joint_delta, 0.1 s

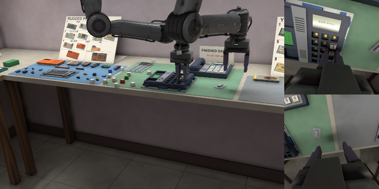R joints -22 -12 25 116 -33 -92 5, 272 -310 101, 0 0 -100, 0 -100 0, 71. L joints 0 -2 -55 83 13 -85 43, 269 -73 40, -1 0 -100, 1 -100 0, 23. Torso joints 576. Base. Camera -986 -480 494, 83 41 -38, 42 -91 -6

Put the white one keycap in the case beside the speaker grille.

L500501499506501495500509 B500500500
